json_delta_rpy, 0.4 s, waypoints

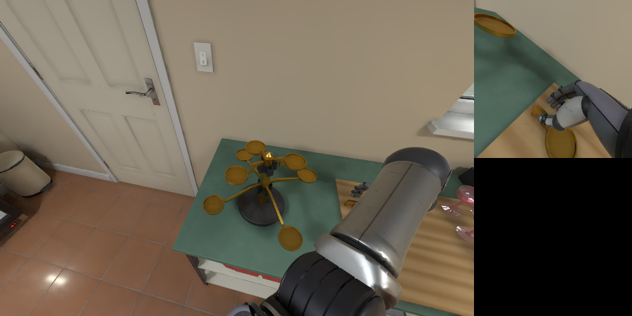R 153 -650 68, 23 25 -94, 74 -67 0, 23, tips 13 21 105, 18 57 105, 3 57 106, -11 58 102. Base. Head -37 46. Camera 114 -51 697, 56 -41 -72, -60 -80 0

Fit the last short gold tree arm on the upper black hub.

{"arm": {"position": {"x": 5.0, "y": 4.6, "z": -17.4}, "rotation": {"roll": -0.1, "pitch": -0.1, "yaw": -0.1}, "thumb": {"thumb_x": -0.3, "thumb_y": -0.4, "thumb_z": 0.0}, "middle": {"middle_x": 0.0, "middle_y": 0.1, "middle_z": 0.0}, "ring": {"ring_x": 0.0, "ring_y": 0.1, "ring_z": 0.0}}, "base": {"forward": -0.1, "left": 0.0, "turn_left": 0.0}}
